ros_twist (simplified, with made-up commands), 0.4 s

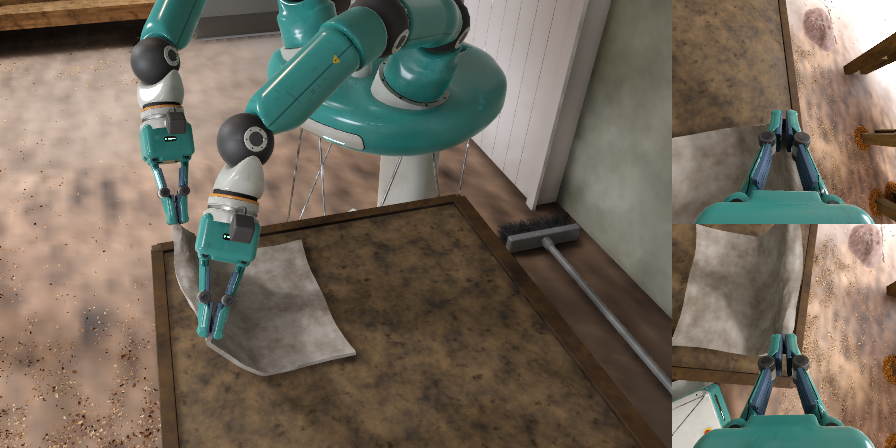R 679 178 832, 34 54 -77, 92 -37 15, 3. L 784 394 831, 59 34 -73, 72 -63 29, 4. Camera 1097 881 1421, -59 -53 -61, -68 73 2

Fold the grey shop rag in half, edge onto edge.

right_twist: {linear: {x: -0.012, y: 0.006, z: 0.000}, angular: {x: 0.01, y: 0.02, z: 0.02}}
right_gripper: {position: 0.000}
left_twist: {linear: {x: -0.012, y: 0.006, z: 0.000}, angular: {x: -0.01, y: 0.04, z: -0.02}}
left_gripper: {position: 0.000}
